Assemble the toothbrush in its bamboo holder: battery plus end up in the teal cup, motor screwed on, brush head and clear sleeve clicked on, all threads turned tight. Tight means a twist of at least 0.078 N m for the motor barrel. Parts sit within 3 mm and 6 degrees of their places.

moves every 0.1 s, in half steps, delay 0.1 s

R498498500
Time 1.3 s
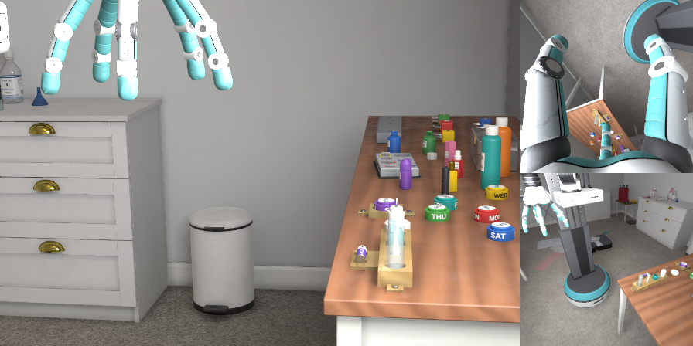C513 R466521467500600500500500600158t500410647i585472647m553573647r447573647l415472647e402394512

B504499500
B514497500
B526495500
B533494500
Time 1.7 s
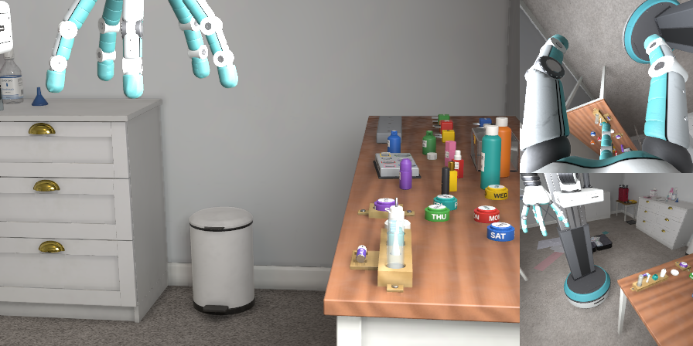C513 R469521466500600500500500600158t500410647i585472647m553573647r447573647l415472647e404394511

B534494500
B527495499
B514497499
hold
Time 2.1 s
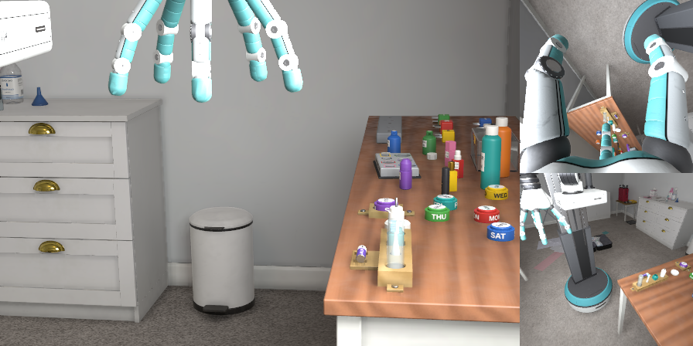C513 R485522463499600500500500600158t500410647i585472647m553573647r447573647l415472647e419394508

hold
hold
hold
hold
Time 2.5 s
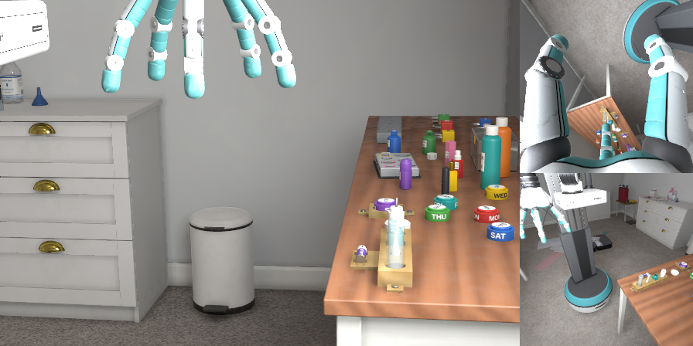C513 R483521463500600500500500600158t500410647i585472647m553573647r447573647l415472647e419394508

hold
hold
hold
Rt500490494i498501499m506508494r501499499l502501499
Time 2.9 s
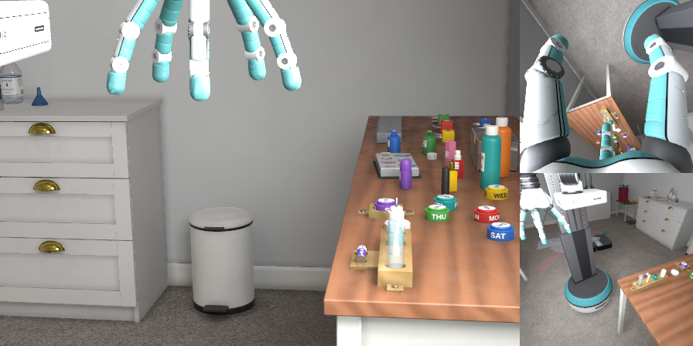C513 R483521463500600500500500600158t500410647i585472647m553573647r447573647l415472647e419394508

Rt500476484i485505504m510513491r510487504l515505504
Rt500474482i480506506m511515490r512483506l520506506
Rt500481486i480506504m510515488r512483504l520506504
Ri480507503m508511490r512483503l520507503
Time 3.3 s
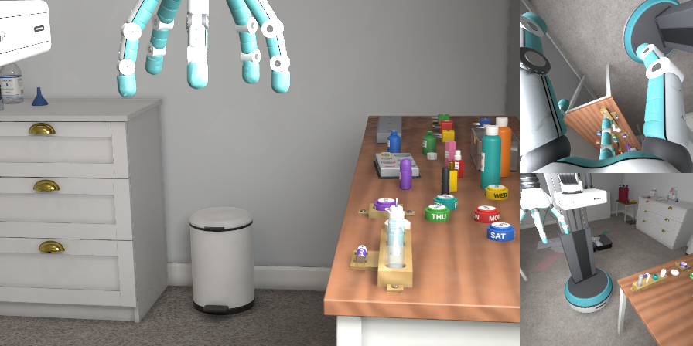C513 R483521463500600500500500600158t500384629i568478651m564588636r458558651l432478651e419394508

Ri480507501r512483501l520507501
Ri480507500r512483500l520507500
Ri480506499r512483499l520506499
Ri481506497r512484497l519506497
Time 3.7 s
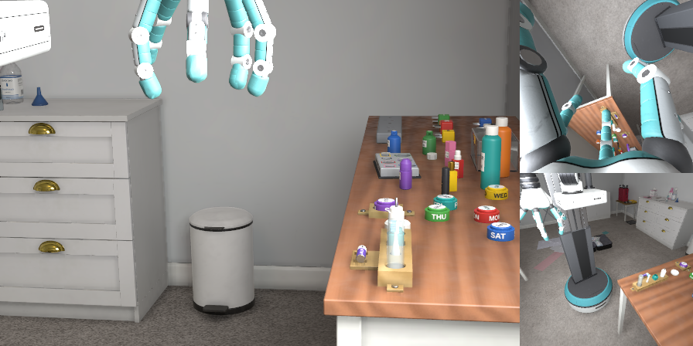C513 R483521463500600500500500600158t500381627i545486652m569595630r472538652l455486652e419394508

Ri481506496r511484496l518506496
Ri481506495r509488496l513504496
Ri482506493l508503497
Ri483506492r503497498
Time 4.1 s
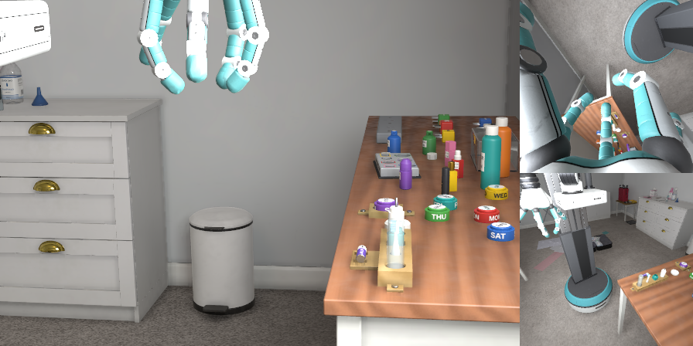C513 R483521463500600500500500600158t500381627i522493647m569595630r483523648l473491648e419394508

Ri483506491
Ri484505490
R496498499i485505489
Ri486504488
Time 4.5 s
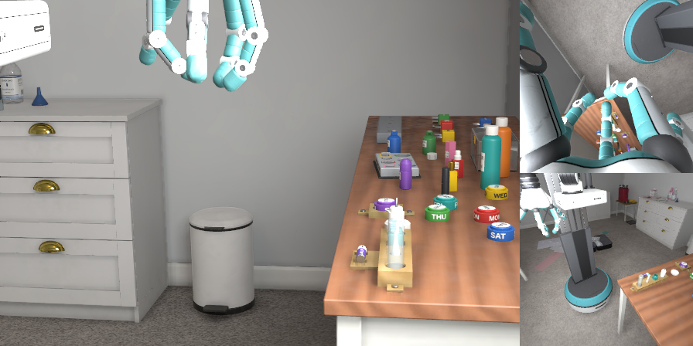C513 R483521463500600500500500600158t500381627i503499635m569595630r485522647l474492647e419394508

Ri487504487
R498498502i488504486
Ri489504486
R502502511i490503485
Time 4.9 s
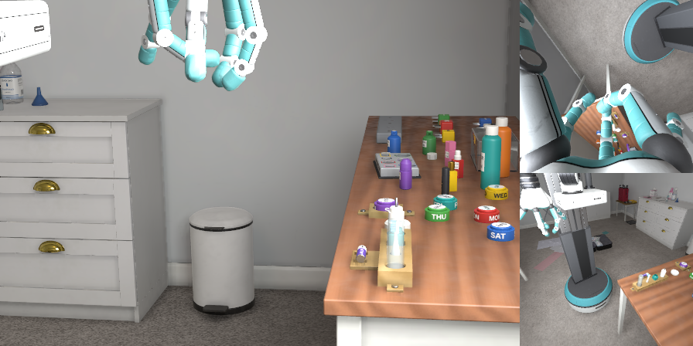C513 R483521463500600500500500600158t500381627i488504619m569595630r485522647l474492647e418394508

R511510527500502500500i491503485
R523520549500510500500i494502487
R533528572498520498500i497501489
R535530578497528495500i499500492
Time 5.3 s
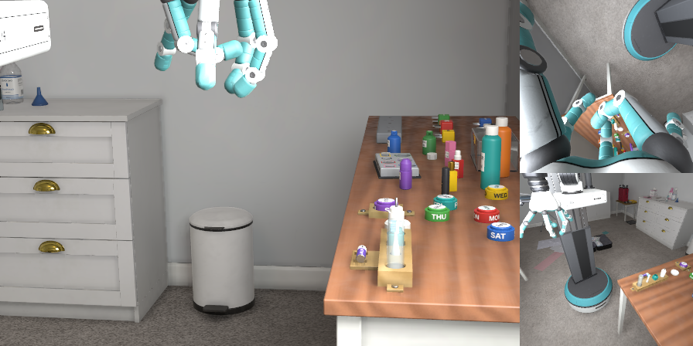C513 R488526473500600499508501600158t500381627i480507603m569595630r485522647l474492647e422395511

R531528571498532498500i500500493
R526526562498536498500i500500493
R526524556499536496500
R525522558499536496500
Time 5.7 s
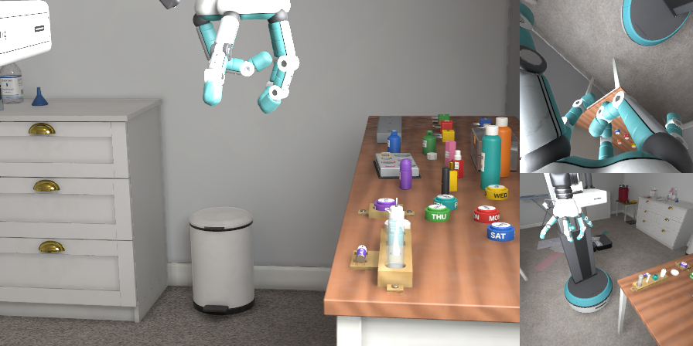C513 R494531486501600497531502595158t500381627i480507596m569595630r485522647l474492647e426396514

R525522558499536496500
R527522558497536495500
R525524558497536495500
R525522558499536496500
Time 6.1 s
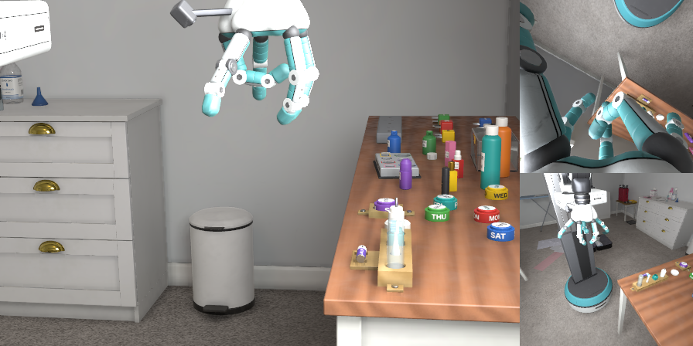C513 R501537501503600494558503581158t500381627i480507594m569595630r485522647l474492647e433398519

R525522558499536496500
R526522556499536496500
R525524558498536498500
R525522558498536498500
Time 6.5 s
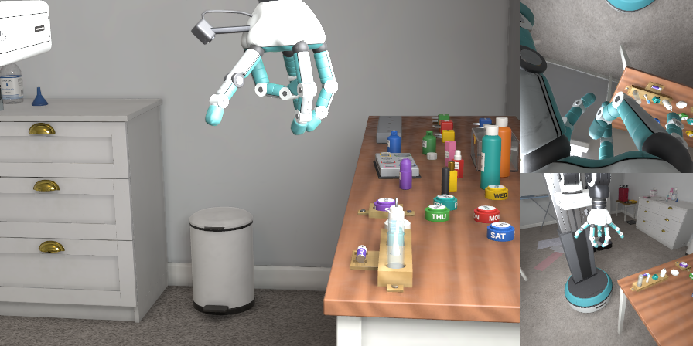C513 R507542512504600491576503565158t500381627i480507594m569595630r485522647l474492647e438401523

R525524558499536496500
R526524556497536495500
R528522556497536495500
R528522556499536496500
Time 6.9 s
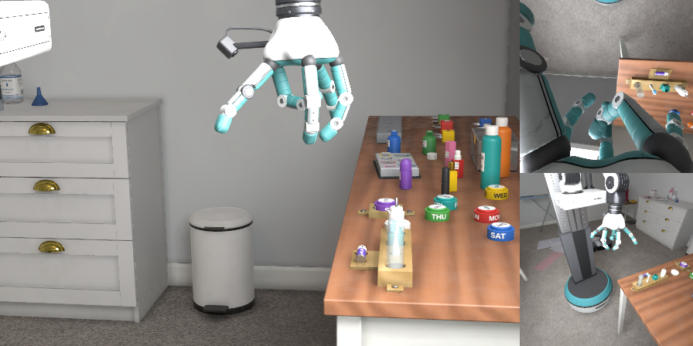C513 R514548527503599487592502538158t500381627i480507594m569595630r485522647l474492647e447407531

R526522556499536496500
R526522556499536496500
R525524558499536496500
R525524558498536498500
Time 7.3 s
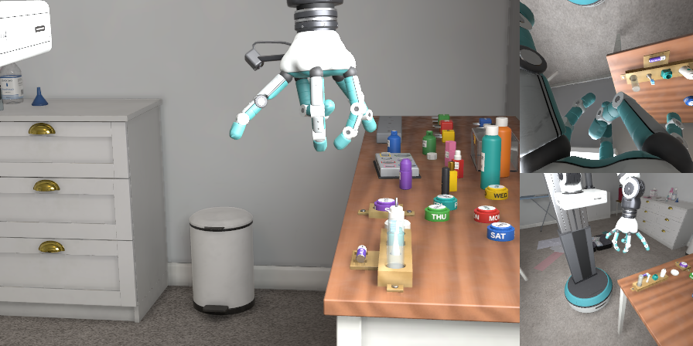C513 R520554540502599485599500511158t500381627i480507594m569595630r485522647l474492647e454414538

R526522556498536498500
R526522556499534496500
R526522556499534496500
R526524556499536496500
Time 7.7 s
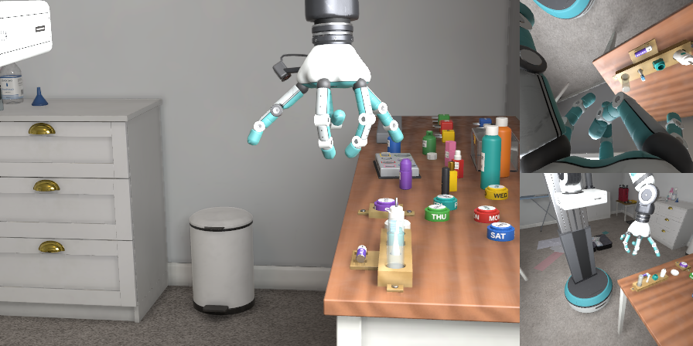C513 R526559553499599483599498484158t500381627i480507594m569595630r485522647l474492647e459422546

R527524558499536496500
R530530563497534495500
R534540568496532497500
R530556565498524498500
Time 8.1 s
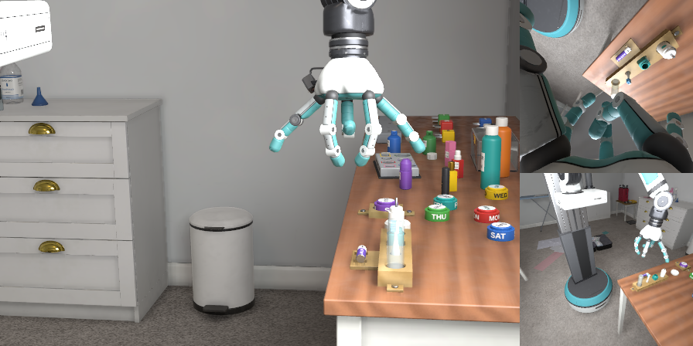C513 R532565566497598481592495461158t500381627i480507594m569595630r485522647l474492647e463431552

R526572554500512498500
R517574536502504498500
R508568520
R503552507
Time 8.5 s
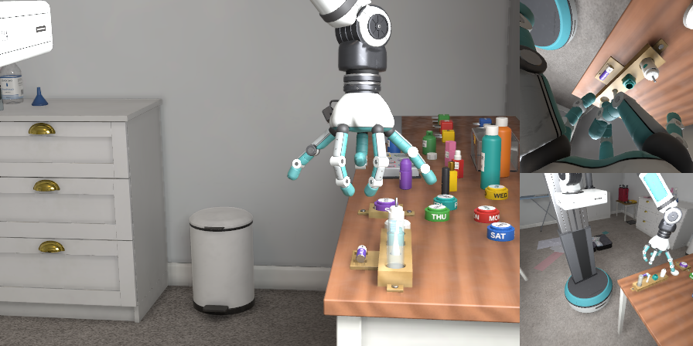C513 R538582577496598481588495453158t500381627i480507594m569595630r485522647l474492647e470452560

R498534500
R498516498
R498506498
R498500498
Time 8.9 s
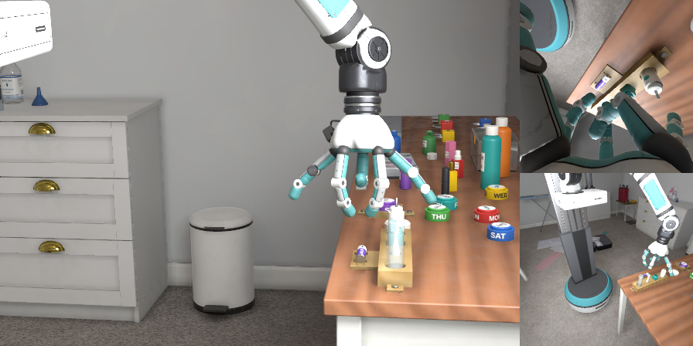C513 R538588577496598481588494453158t500381627i480507594m569595630r485522647l474492647e471456560

hold
hold
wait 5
R499516494
R498538489498500498500
